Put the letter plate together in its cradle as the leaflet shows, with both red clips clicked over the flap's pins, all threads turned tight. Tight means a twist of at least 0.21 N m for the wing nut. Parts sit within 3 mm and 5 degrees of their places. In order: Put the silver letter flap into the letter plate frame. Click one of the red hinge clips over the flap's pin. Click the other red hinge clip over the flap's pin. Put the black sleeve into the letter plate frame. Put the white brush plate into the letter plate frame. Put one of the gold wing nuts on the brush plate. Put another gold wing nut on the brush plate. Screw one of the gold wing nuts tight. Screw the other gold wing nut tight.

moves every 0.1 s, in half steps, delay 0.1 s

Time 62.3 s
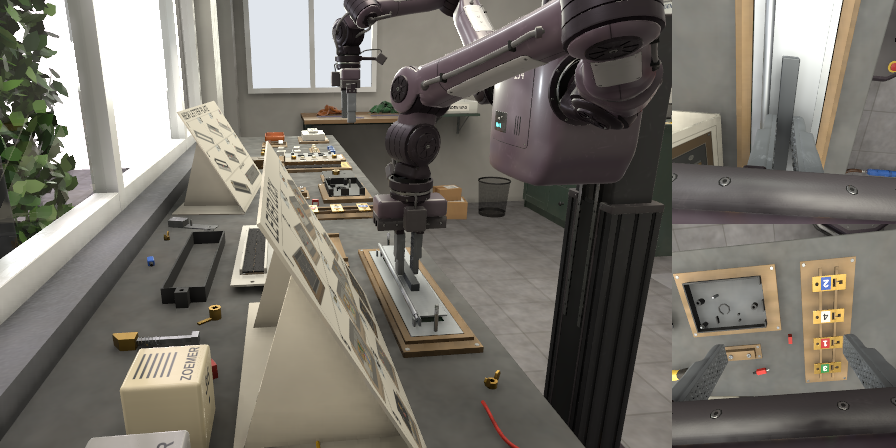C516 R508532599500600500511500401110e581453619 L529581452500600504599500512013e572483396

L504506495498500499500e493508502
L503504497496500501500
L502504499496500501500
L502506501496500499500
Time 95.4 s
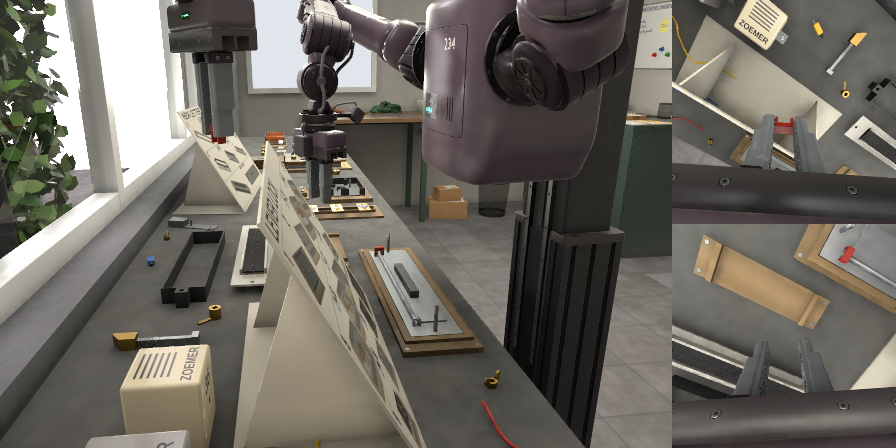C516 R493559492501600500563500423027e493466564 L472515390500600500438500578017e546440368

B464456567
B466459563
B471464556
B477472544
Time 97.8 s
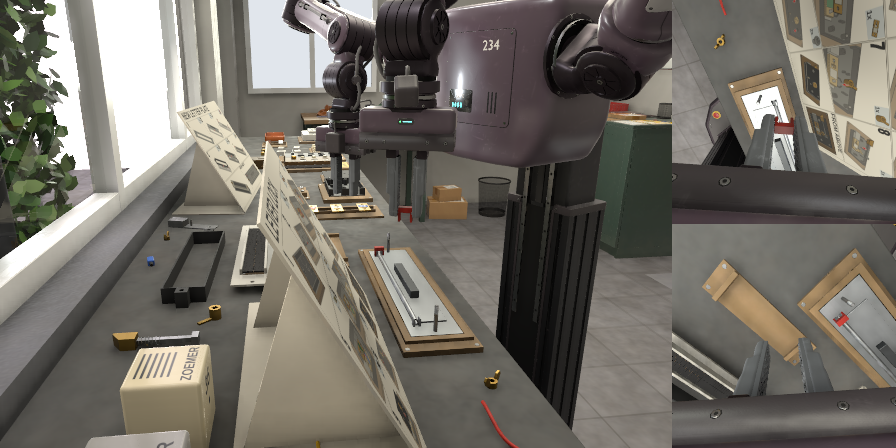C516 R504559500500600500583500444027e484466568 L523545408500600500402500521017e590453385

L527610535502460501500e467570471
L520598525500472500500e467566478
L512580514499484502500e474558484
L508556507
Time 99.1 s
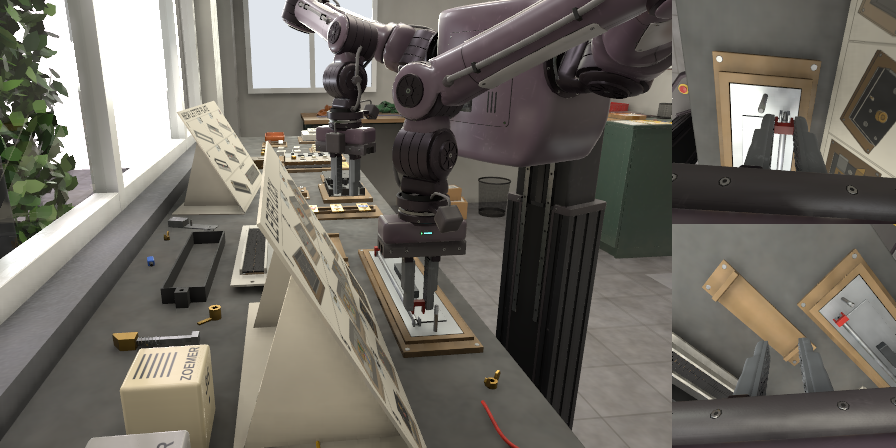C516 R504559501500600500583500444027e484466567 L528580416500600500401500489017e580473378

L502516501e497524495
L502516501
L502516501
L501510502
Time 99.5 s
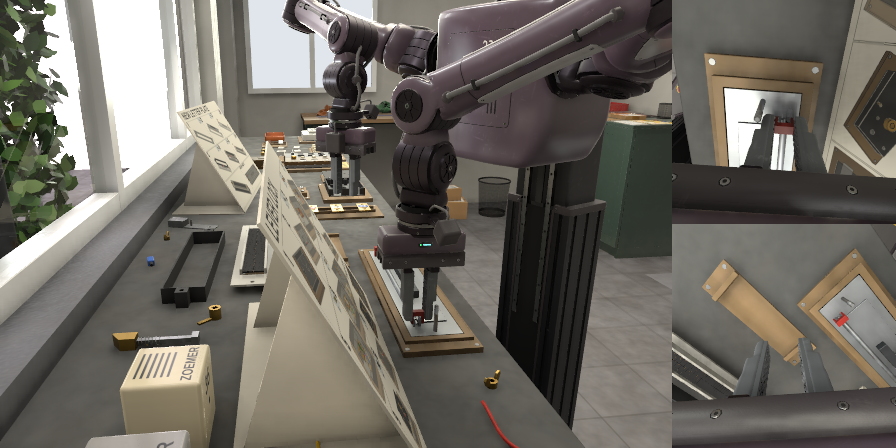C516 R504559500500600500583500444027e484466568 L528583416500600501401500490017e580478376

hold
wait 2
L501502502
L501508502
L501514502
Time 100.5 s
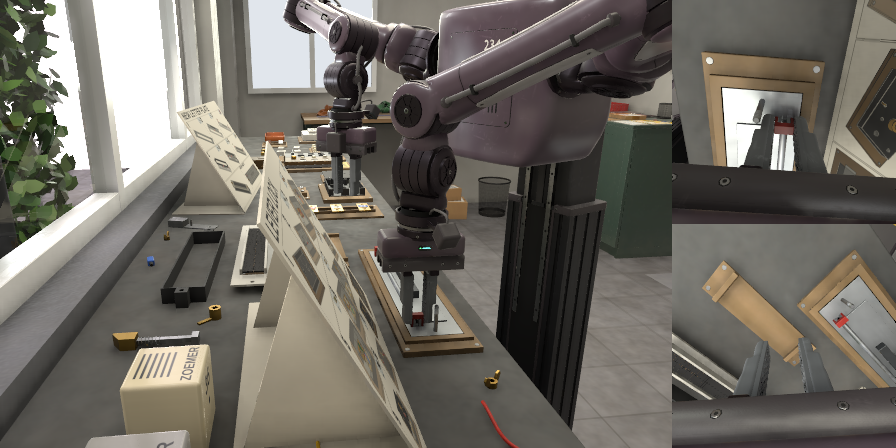C516 R505559501500600500583500444027e484466567 L528584416500600500401499490018e579480376

L502510501e498514499
L502500501500500500508e503510497
L502498501
L502496501
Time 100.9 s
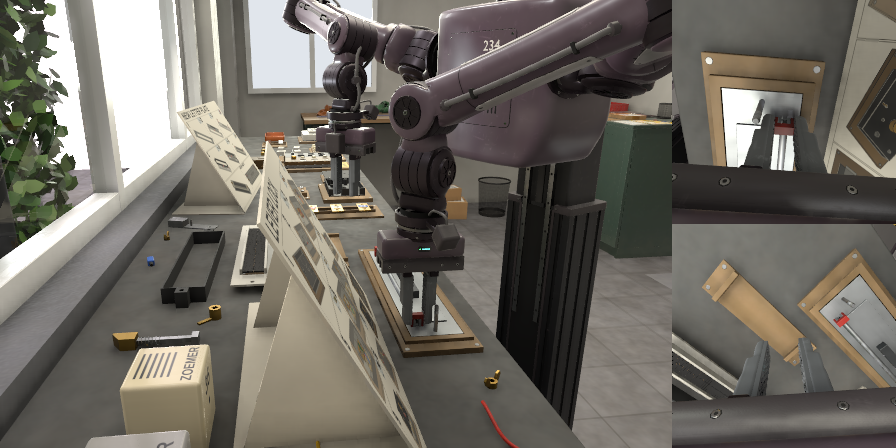C516 R504559500501600500583499444027e484466567 L528585416500600500401500490017e580482376

hold
hold
L501492502
L501490502
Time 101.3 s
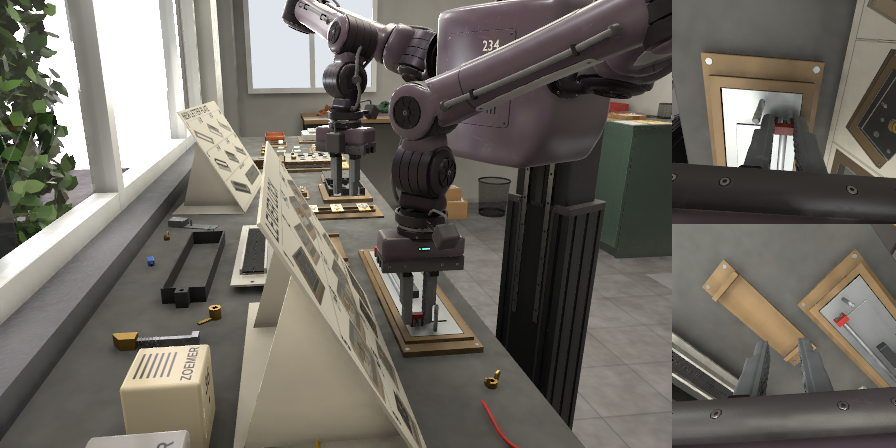C516 R504559501500600500583500444027e484466568 L528584416500600500401500490018e580482376

hold
hold
hold
L502502501
L502506501500500500510
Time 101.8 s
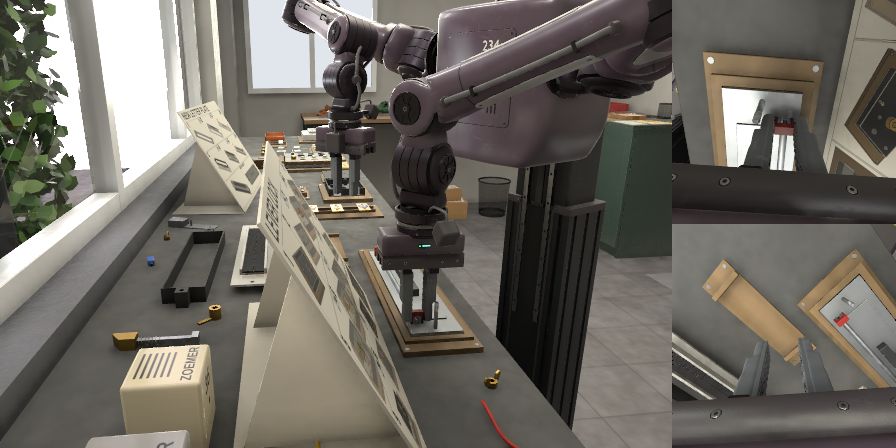C516 R504559500500600500583500444027e484466568 L528583416500600500401500490018e580481376

L502506501500500500509
hold
hold
R499500502500500500540 L501496502
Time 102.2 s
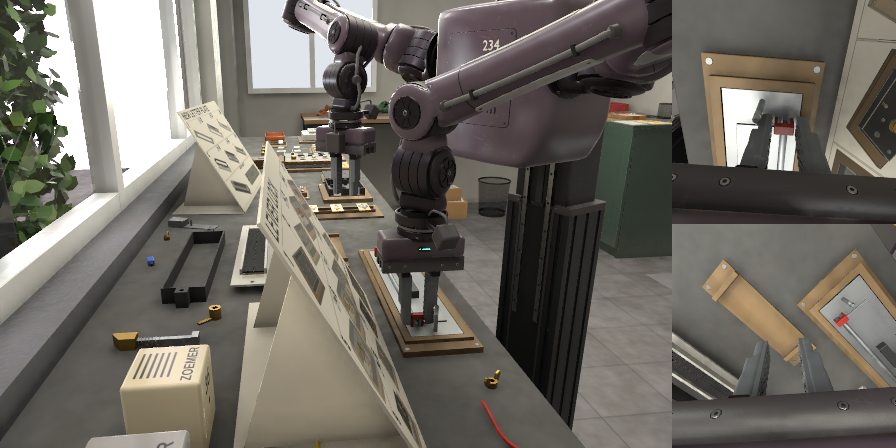C516 R504559500500600500583500444027e484466568 L528585416500600500401500490027e580482376

R487500502500498500540 L501482502
R470504504500496500540 L502466501
R439508507500488500540 L508448502
R412510509499480502540 L512438502
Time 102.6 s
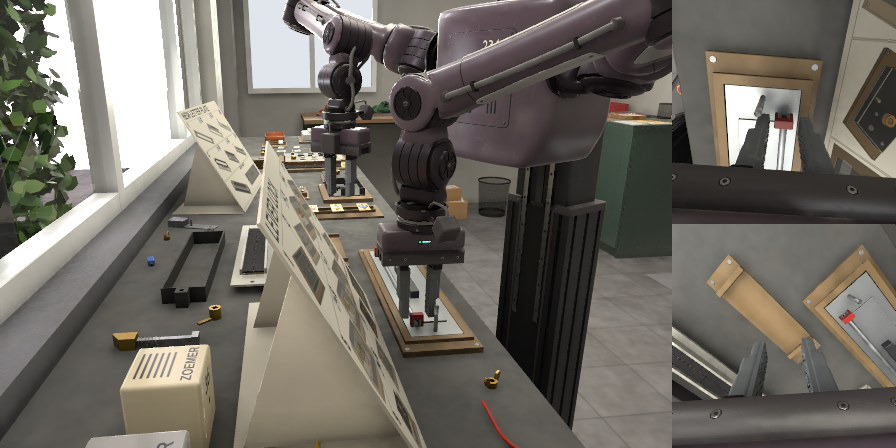C516 R501559501501600500584499446039e484467569 L528581416500600500401500490027e581480376

R394512512499474502540e502512515 L523454494
R384514511500468500527e499506504 L534478483
R380516510499462502500e496504493 L540492451
R380516510499460502500e492504485 L540496422
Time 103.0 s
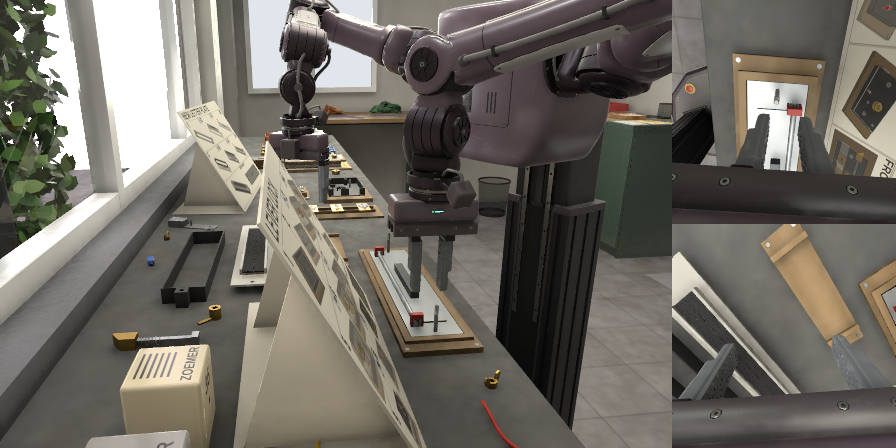C516 R478562503501600500593499463095e484470573 L533571415500600500401500490027e589477374

R383514509499460502500e488502471 L534496414
R383516509499460502500e485502460 L528494419
R385520509499464502500e480512454 L520496441
R393526510499470502500e476526453 L512498466
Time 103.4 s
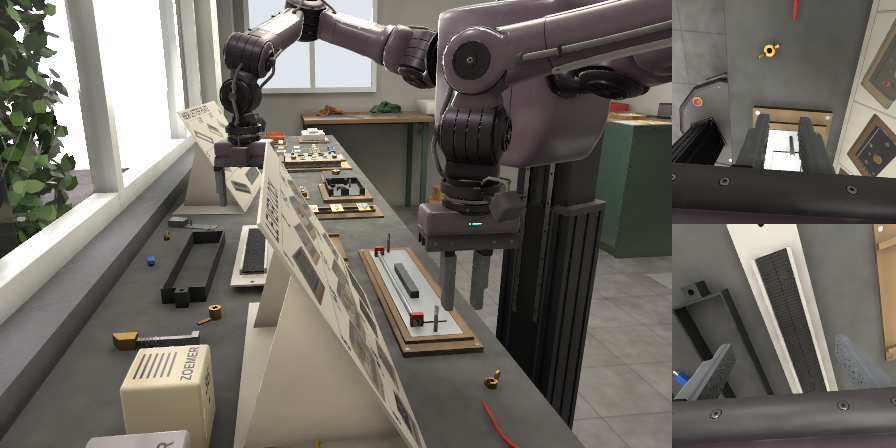C516 R452566505501600500600499492095e482471568 L540571397500600500401500490027e606481372

R412530507499478502500e478532456 L506498487
R438532506499486502500e481538465
R468528503
R492524500499498502500
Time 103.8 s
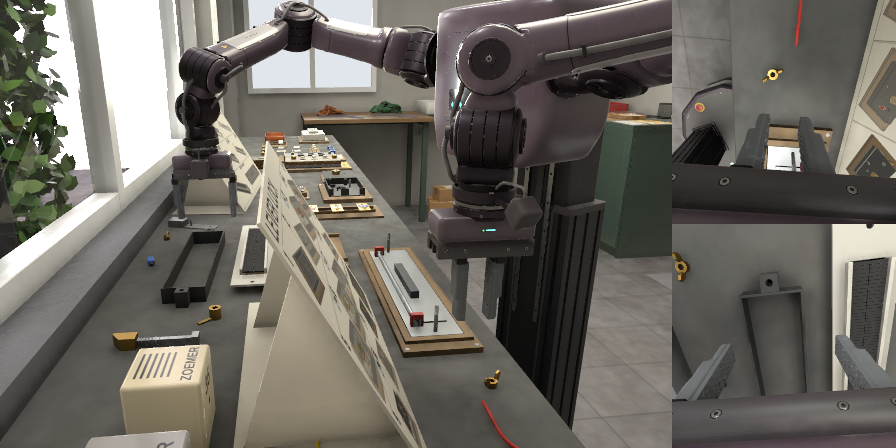C516 R432573507501600500600499510095e478477560 L541570392500600500401500490027e610481372

R502512499
hold
hold
hold
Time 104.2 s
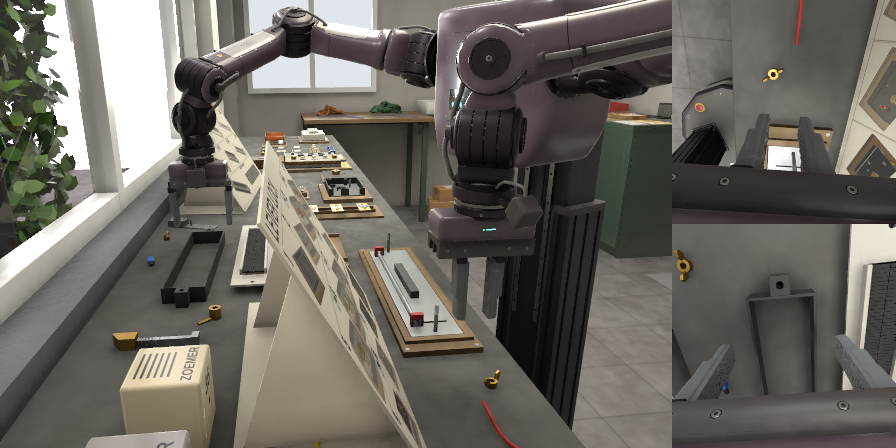C516 R431576507500600500599500511095e477479559 L542570392500600500401500490027e610481372

hold
R502500486
R506500466
R510502438
R511506415
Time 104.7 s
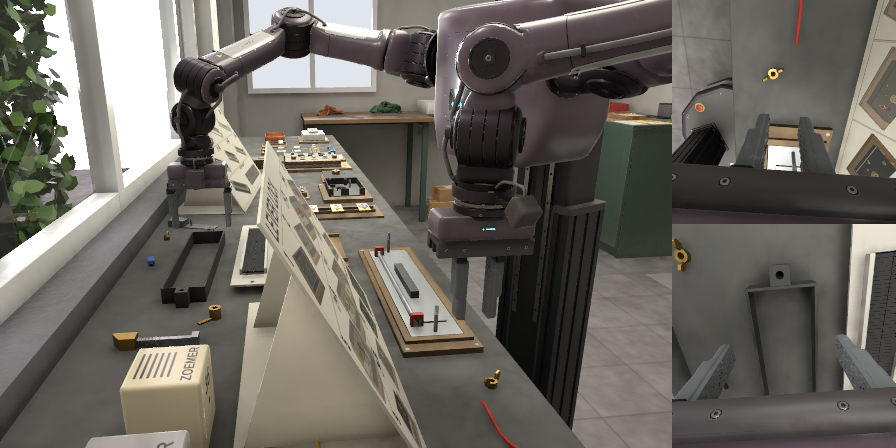C516 R431576503500600499599500510095e477480556 L542570392500600500401500490027e609481372

R511514407
R511520415
R508530444
R505536475
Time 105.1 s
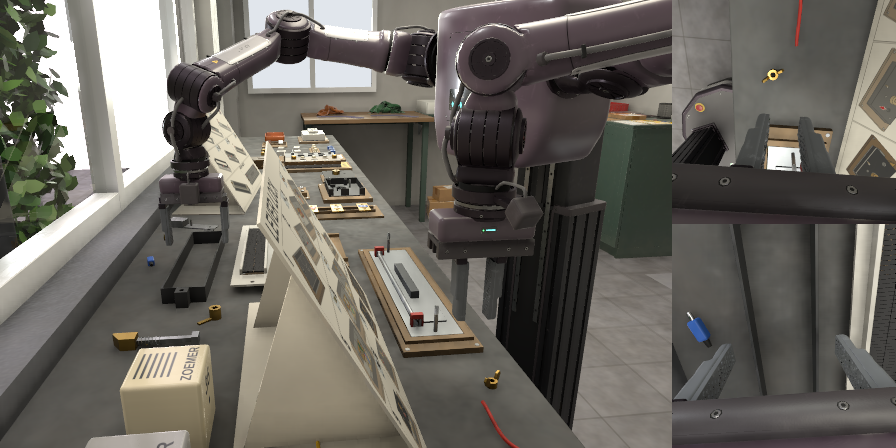C516 R433579484500600500599500510095e475483540 L542571392500600500401500490027e609481372

R504534495
R501524502e501510482
R501512502e502502488
R502500501499500502500e501506490
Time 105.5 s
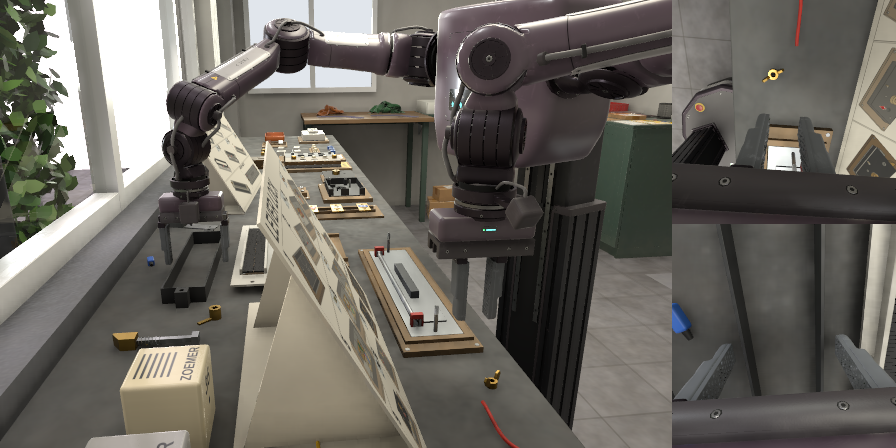C516 R433587480501600500599500510095e475487535 L542570392500600500401500490027e610481372

Re500506492
hold
R501500502500500500500
hold
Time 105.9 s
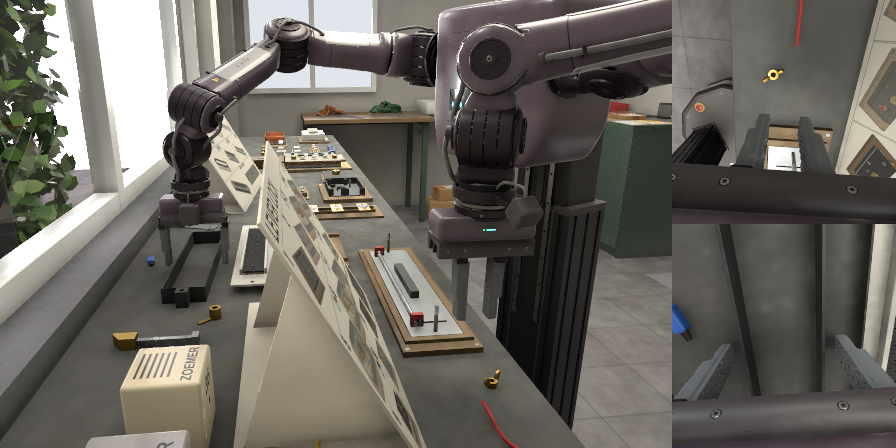C516 R433587480500600500599500510095e475487535 L542570392500600500401500490027e610481372

hold
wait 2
R501498504
hold
hold
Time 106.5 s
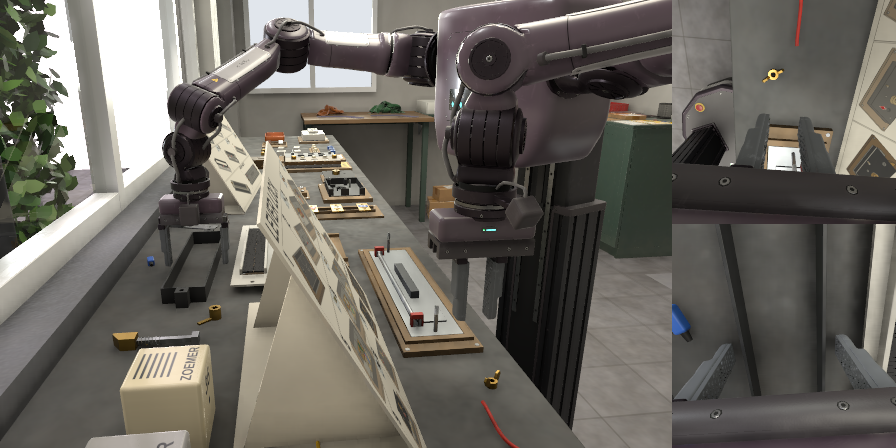C516 R433587480500600500599500510095e475487535 L542570392500600500401500490027e610481372

hold
R501498502500500500467
hold
hold
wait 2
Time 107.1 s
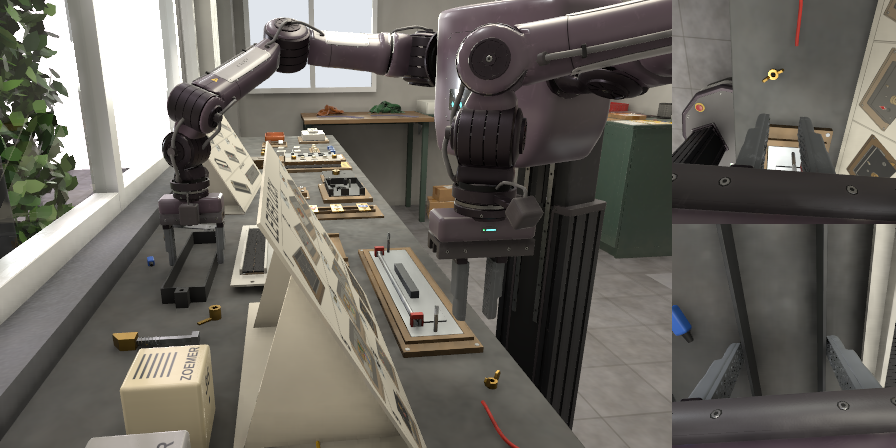C516 R433587480500600500599500510071e475487535 L542570392500600500401500490027e610481372

hold
R503490503
R503472503
R505442506
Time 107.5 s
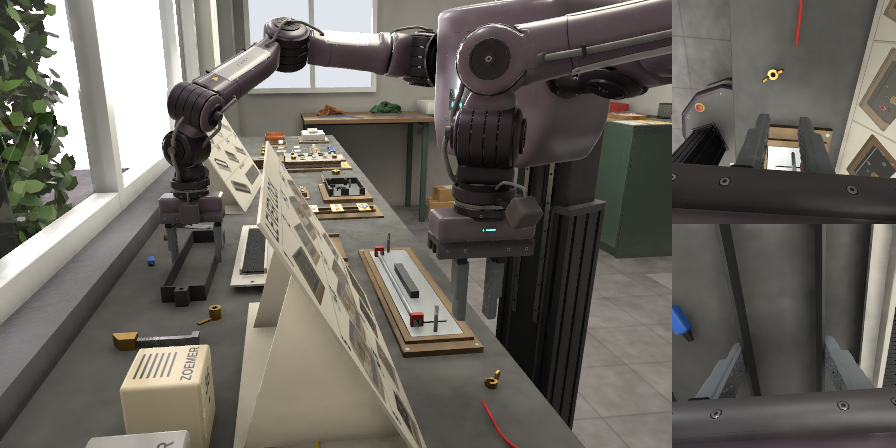C516 R433586481500600500599500510070e475486535 L541570392500600500401500490027e610481372

R509408511
R522394525
R541398545e513444560
R560424564e517456582
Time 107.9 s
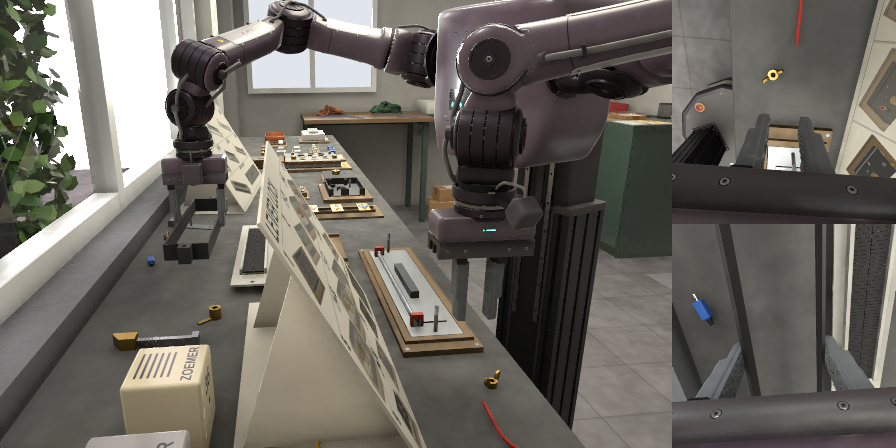C516 R437566484499600500599501510070e476477542 L542571392500600500401500490027e610481372

R579458580e521474598
R596484577e526480593
R615496555e526488574
R628500526e518498551
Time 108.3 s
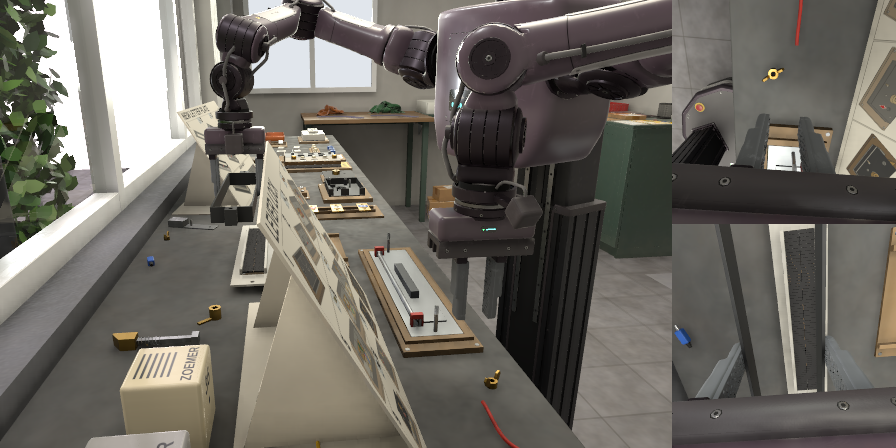C516 R455558499499600500599501510070e481470564 L542570393500600500401500490027e610482372

R633500502e508500523
R634500486e499496496
R631500474501498498500e493488475
R629502465
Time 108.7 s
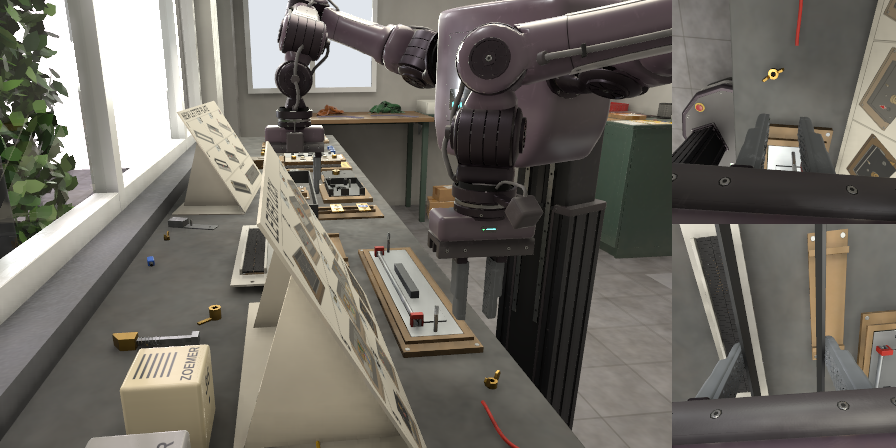C516 R483558499499600500599501510070e484469571 L542570392500600500401500490027e609481372

R629500459
R626500448
R619500437e492478381
R607500421e501482365
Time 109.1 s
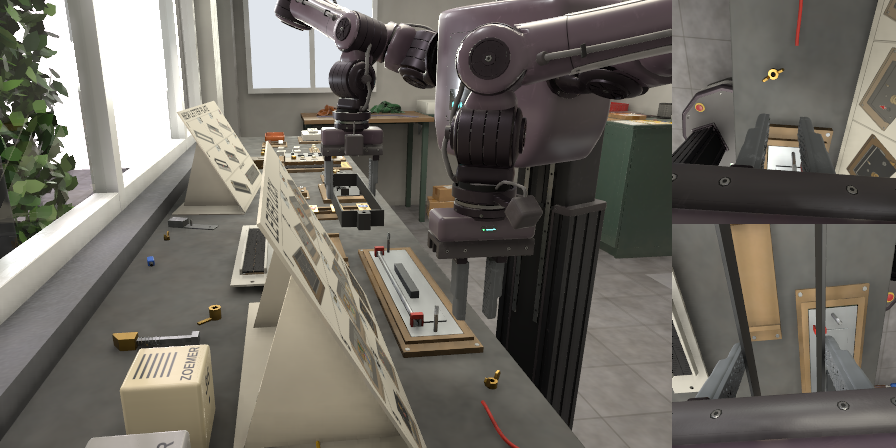C516 R510558489499600500599501511070e481465555 L542570392500600500401500490027e609481372

R591500404e513490358
R570504391e524500363
R544510382e532508378
R524524392e532518399
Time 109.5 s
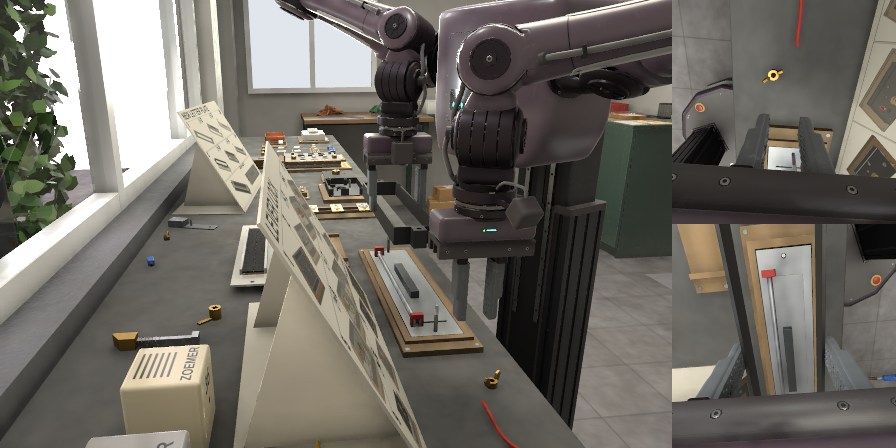C516 R527559467500600501599500511070e484462525 L542570392500600500401500490027e609481372

R513546420e523530421
R507552454e511534449
R503542484e504526474
R501524498e502514488
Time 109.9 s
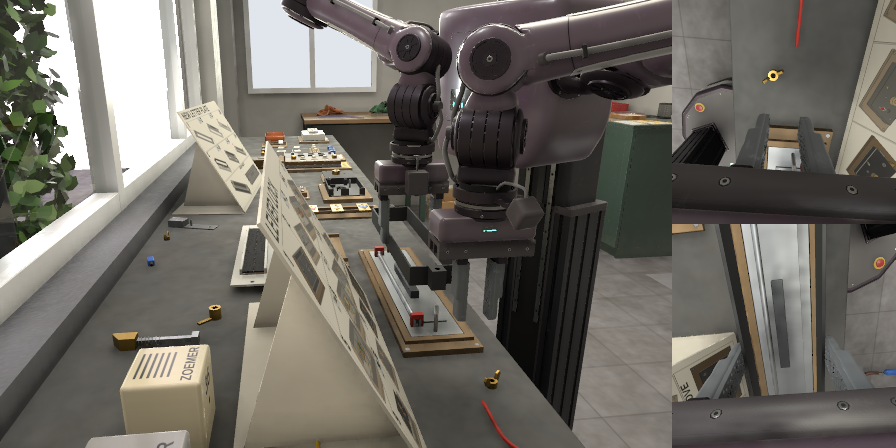C516 R530568452500600501599500511070e490467507 L542571392500600500401500490027e609481372

R501510502
hold
hold
hold
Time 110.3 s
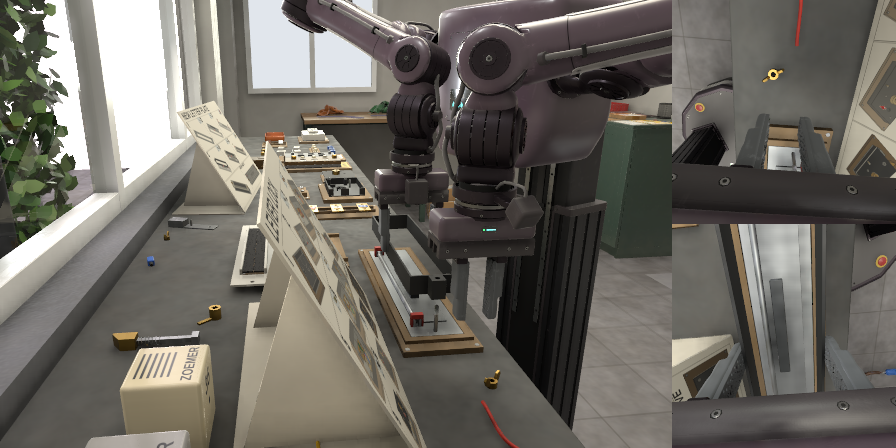C516 R530570452500600500599500511070e490469506 L542570392500600500401500490027e609481372

hold
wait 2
R501506502
R501516502
R501526502
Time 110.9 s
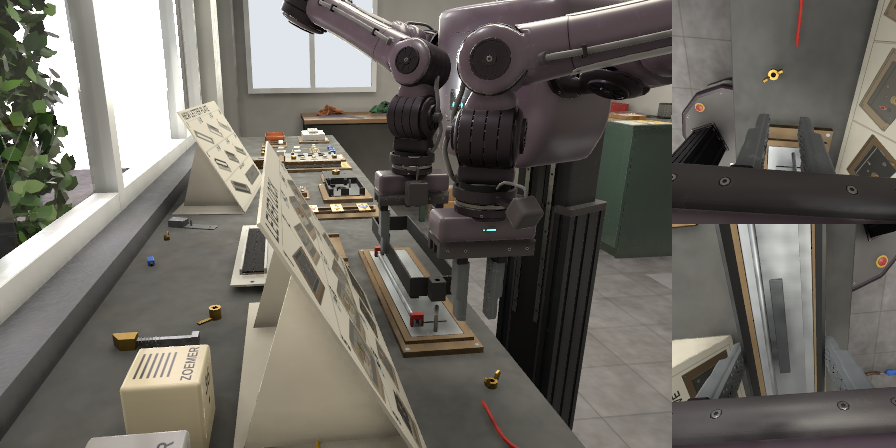C516 R530572452500600500599500511070e490469506 L542570392500600500401500490027e609481372

R501530502
R501532504
R499530502498500499500
R501530502
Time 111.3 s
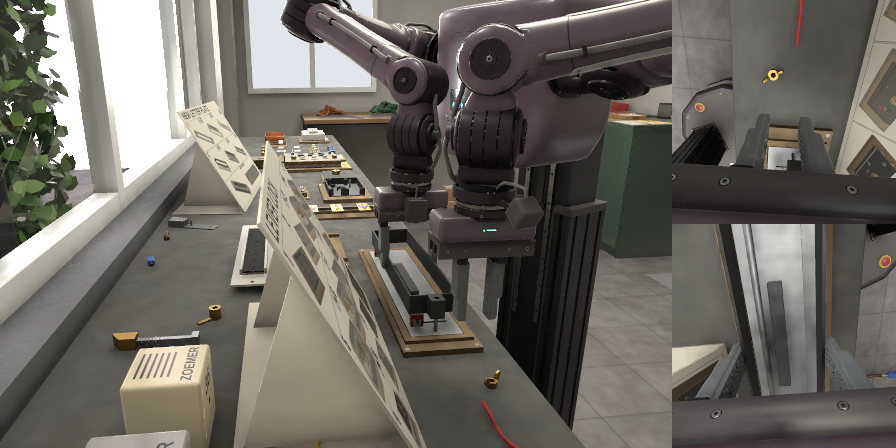C516 R530579452500600500599500511070e490473504 L542570392500600500401500490027e609481372

R501528502
R501518502
hold
hold
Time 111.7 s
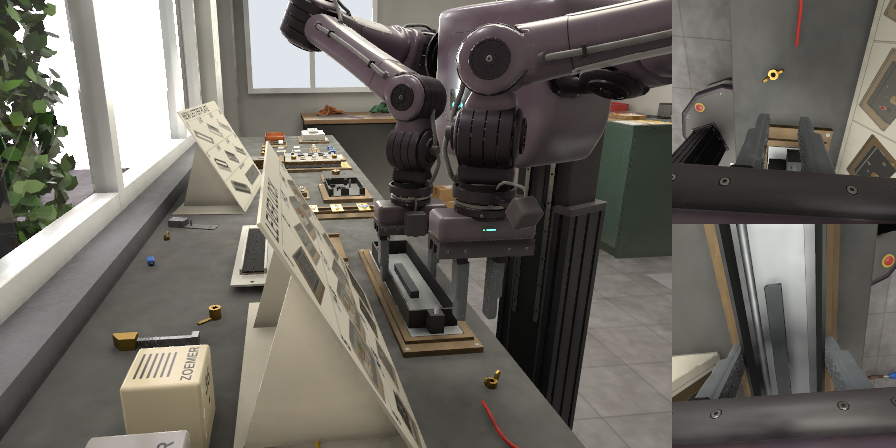C516 R530583452500600500599500511070e489477502 L542570392500600500401500490027e609481372

R501500502500500500514
hold
hold
hold
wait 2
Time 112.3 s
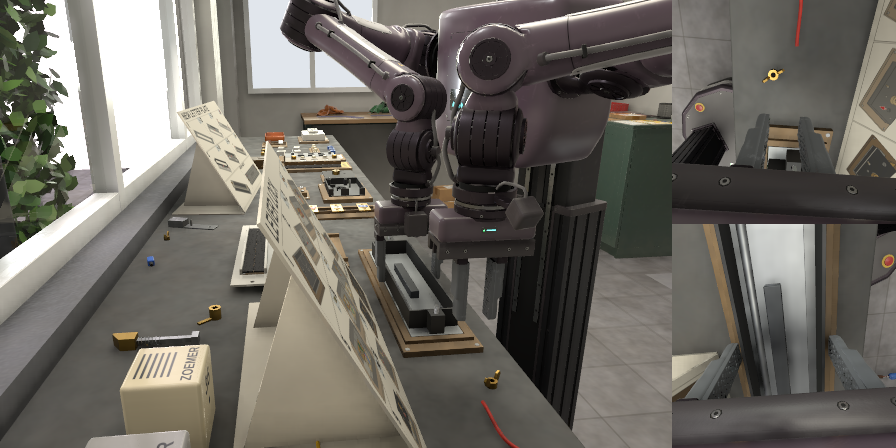C516 R530584452500600500599500511084e489477502 L542571392500600500401500490027e609481372

R499490504
R499474504
R493460510500500500488e497472518
R481456521e490466533
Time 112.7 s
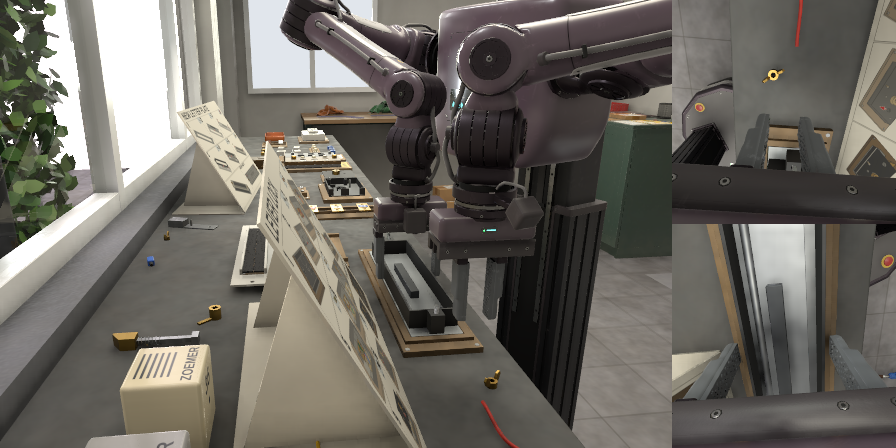C516 R530581452500600500599500511084e489476503 L542570392500600500401500490027e609481372

R456460543e475470562
R429468569e464474592
R410478586e465476611
R404486590
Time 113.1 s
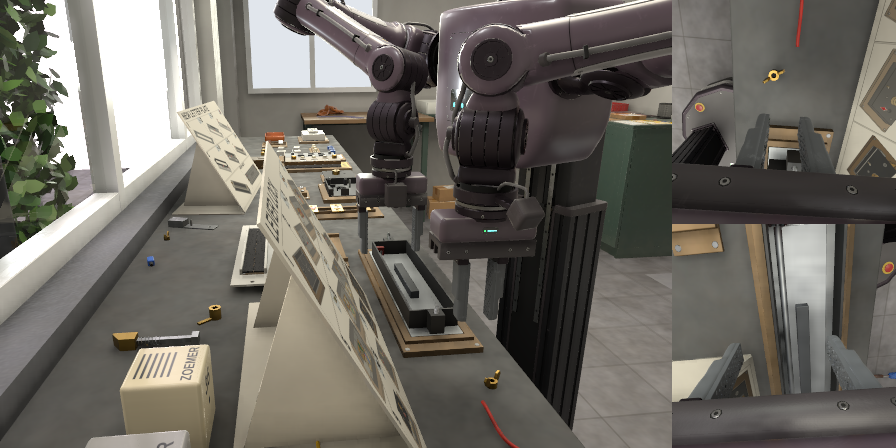C516 R520573461500600500599500511072e484469517 L542571392500600500401500490027e609481372

R404490590
R406492591
R406492591e502496613
R404492590e510500605
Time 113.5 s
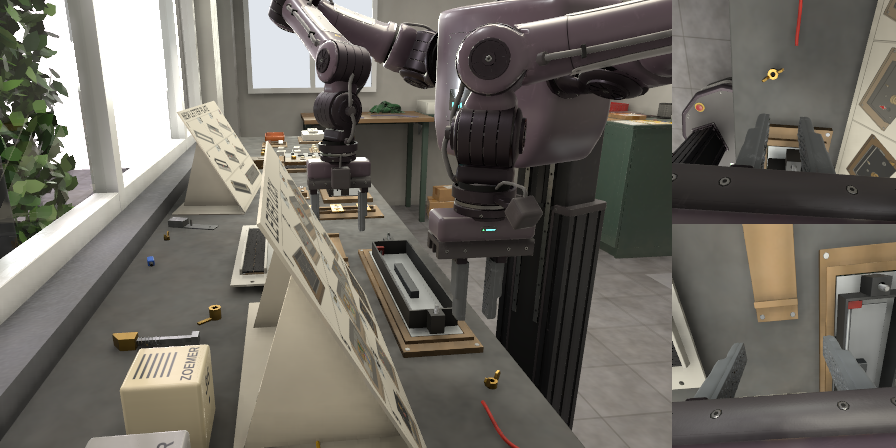C516 R498570480501600499599499511072e479467544 L542570392500600500401500490027e609481372

R404492590
R404494590e516528594
R405498589
R405502587
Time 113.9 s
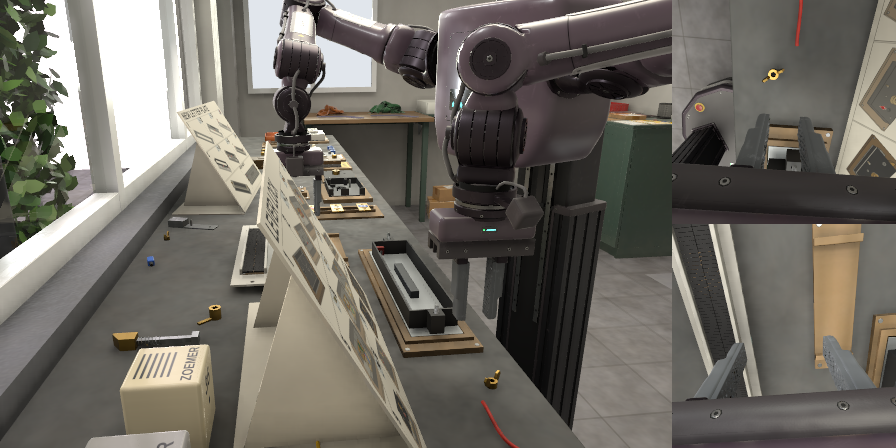C516 R477569500501600499599499511072e483470568 L542570392500600500401500490027e609481372

R416506577
R436516562
R457522539
R480524517e495520503
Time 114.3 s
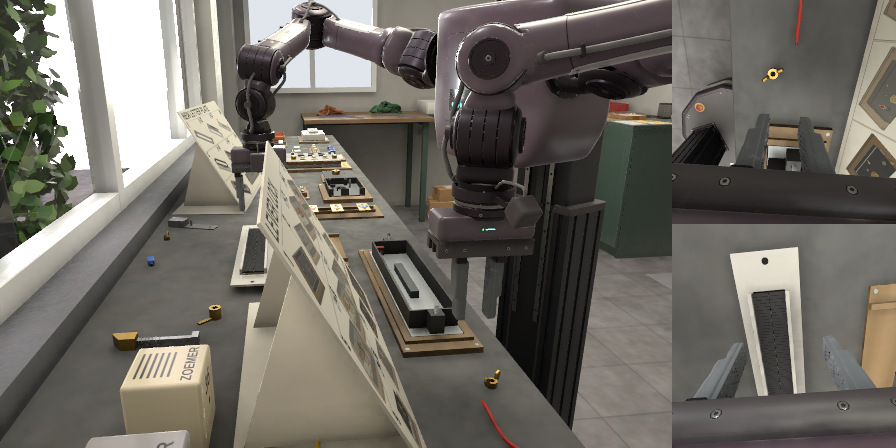C516 R459571517501600499599499511072e486475580 L541570392500600500401500490027e609481372

R496518505
R502508501
hold
hold
